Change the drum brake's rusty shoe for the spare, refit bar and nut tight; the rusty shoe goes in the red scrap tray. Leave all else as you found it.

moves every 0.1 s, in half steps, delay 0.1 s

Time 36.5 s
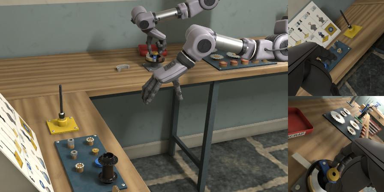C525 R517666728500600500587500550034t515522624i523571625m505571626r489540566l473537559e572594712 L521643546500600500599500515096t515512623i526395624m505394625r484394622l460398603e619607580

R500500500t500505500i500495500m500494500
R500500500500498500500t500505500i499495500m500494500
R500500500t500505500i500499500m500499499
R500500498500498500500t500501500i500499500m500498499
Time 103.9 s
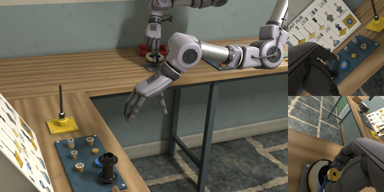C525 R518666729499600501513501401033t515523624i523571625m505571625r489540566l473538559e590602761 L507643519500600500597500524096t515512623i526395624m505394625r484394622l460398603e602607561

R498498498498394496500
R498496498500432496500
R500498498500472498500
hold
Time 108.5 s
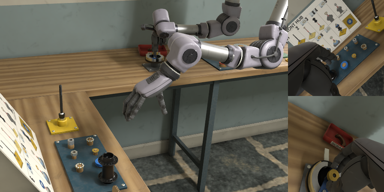C525 R517666728501600500480500598029t515525624i522569625m505568625r488542556l472539551e604621710 L507643519500600500597500523096t515512623i526395624m505394625r484394622l460398603e602607561

R502500500500392500500m500503500r500499503l500499503
R500498500500390500500r500499505l500499504
R500498502498392500500i500501500r500499505l500498505
R502500502498388500500r500499506l500499505
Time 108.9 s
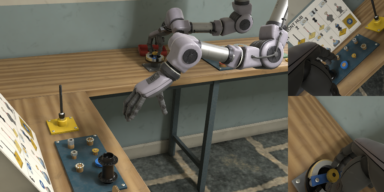C525 R518666728501600501424500565033t515523624i523570625m505571625r488541560l473538554e616620719 L507643519500600500597500523096t515512623i526395624m505394625r484394622l460398603e602607561

R502500502498390502500r500499505l500500504
R500500500498392502500
R500498500498390500500l500500502
R500498500498390498500l500500501
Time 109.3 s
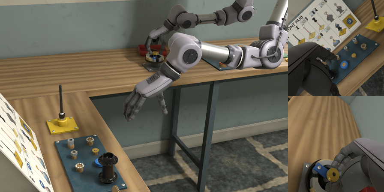C525 R518667729500600502401501483033t515523624i523571625m505571625r489540565l473538559e621609750 L507643519500600500597500523096t515512623i526395624m505394625r484394622l460398603e602607561

R500498500496390498500
R500500500496390498500
R498498502496390500500
R498498502496390498500
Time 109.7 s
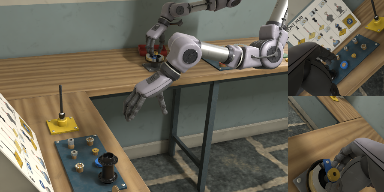C525 R518667729500600502434502425033t515523624i523571625m505571625r489540566l473538559e611600765 L507643519500600500597500523096t515512623i526395624m505394625r484394622l460398603e602607561

R498498500498392498500
R498498498498390498500
R500498498498390498500
R500498498498390496500
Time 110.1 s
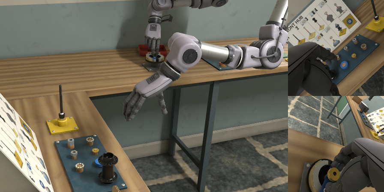C525 R518667729499600501505501400033t515523624i523571625m505571625r489540566l473538559e594600765 L507643519500600500597500524096t515512623i526395624m505394625r484394622l460398603e602607561

R498498498498398496500
R498496496498432496500
R500498498500470498500
R502500502502494498500
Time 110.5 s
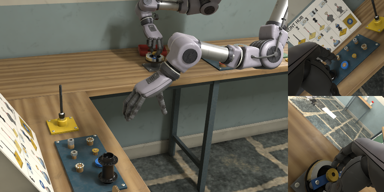C525 R517666729500600499559500419033t515523624i523571625m505571625r489540566l473538559e580607750 L507643519500600500597500524096t515512623i526395624m505394625r484394622l460398603e602607561

hold
hold
Rt500502500m500498500
Rt500505500i500497500m500495500
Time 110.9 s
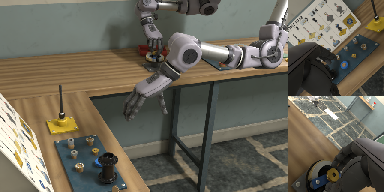C525 R517666729500600500559500420033t515523624i523571625m505571625r489540566l473538559e579608748 L507643519500600500597500524096t515512623i526395624m505394625r484394622l460398603e602607561

Rt500505500m500495500
R500500500500502500500t500505500i500497500m500495500
Rt500504500i500497500m500495500
R502500502500506500500t500499500i500497501m500495500
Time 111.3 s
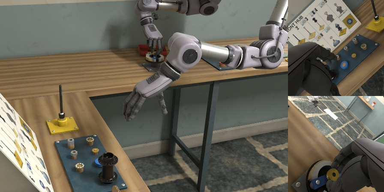C525 R517666729500600500559500419024t515528625i522567625m505566626r489540566l473538559e579608749 L507643519500600500597500523096t515512623i526395624m505394625r484394622l460398603e602607561

R500500500500524500500i500496501m500500499
R500500502500548500500t500506499i500500499m500497499
R500500502502576500500t501513497i500497498m500494497r500500498l500500498
R500500502500598502500t502519494i500493497m500490496r500500497
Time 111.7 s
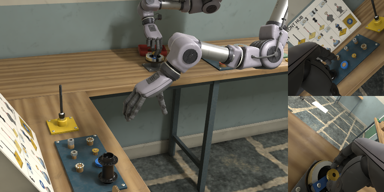C525 R518666729501600500539500408023t514528625i522567625m505565626r489540565l473538559e582606753 L507643519500600500597500523096t515512623i526395624m505394625r484394622l460398603e602607561

R502500500500608502500t502518495i499491498m500489496l500500497
R502500500500610502500t502517495r500500497
R500500500500610502500m500489496r500500497l500500498
R500500500500610502500l500500498
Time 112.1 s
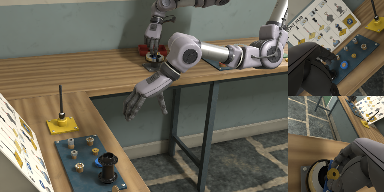C525 R518666729501600501457502410020t515530624i522566625m505565625r489540561l473538556e602598768 L507643519500600500597500523096t515512623i526395624m505394625r484394622l460398603e602607561

R500500500500610504500r500501497l500500498
R500500500500608504500
R500500498500608502500r500501497l500501498
R500500500502610502500
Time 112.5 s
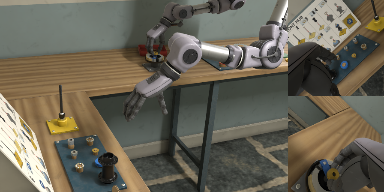C525 R518666729501600500410501456020t515530624i522566625m505564625r488541558l473538554e614602762 L507643519500600500597500524096t515512623i526395624m505394625r484394622l460398603e602607561

R500500500502612502500
R498500500502612502500r500501499l500501498
R498500500502610500500
R498500500504610500500
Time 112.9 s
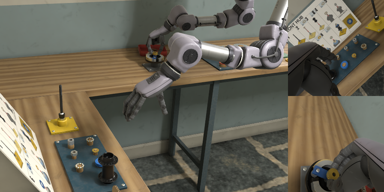C525 R518667729500600499405501533020t515529624i522566625m505564625r488542556l473539552e622614737 L507643519500600500597500524096t515512623i526395624m505394625r484394622l460398603e602607561

R498500500504608500500
R498500500502610500500
R498500502502608500500
R498500502502608498500
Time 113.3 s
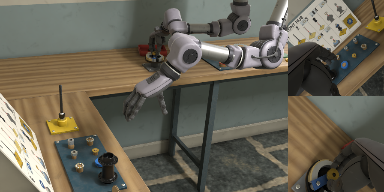C525 R518667728500600499455501589020t515529624i522565625m505564625r488542556l472539551e613621715 L507643519500600500597500524096t515512623i526395624m505394625r484394622l460398603e602607561

R498500500502608498500
R498498502502604498500
R500498502502568498500
hold
